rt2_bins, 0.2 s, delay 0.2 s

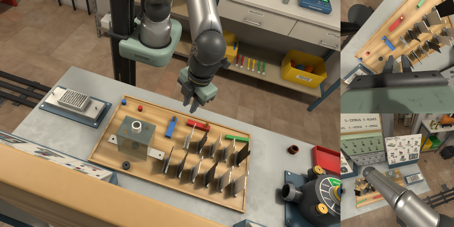R 302 -453 219, 0 0 -100, 82 -57 0, 22. Base. Camera 296 -895 757, -7 59 -81, 95 28 13

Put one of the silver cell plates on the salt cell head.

0 138 123 107 128 128 172 204 128 128 128
